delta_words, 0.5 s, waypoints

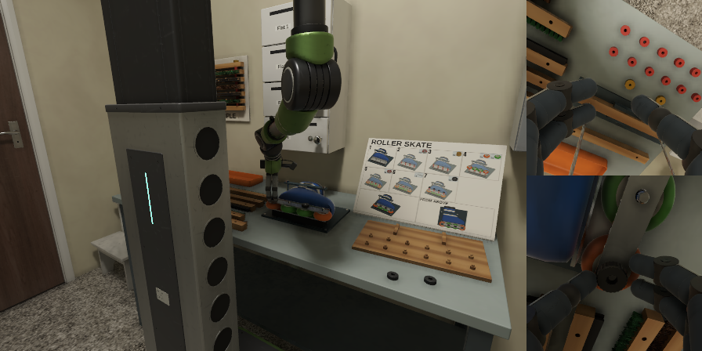R 29 341 983, 0 100 -2, -18 -2 -98, 26, tips 0 -23 145, 12 20 147, -12 21 147. L -422 148 1177, 0 100 0, -98 0 20, 28, tips 0 23 146, 12 -22 146, -12 -22 146. Base. Camera 426, -1 26 97, 100 3 0

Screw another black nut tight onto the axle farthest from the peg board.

R right 1 away 2 tipaway 1 ccw 7 close 8t500506500i500495500m500495500 L right 0 open 1t500500500i500500500m500500500 B500500500
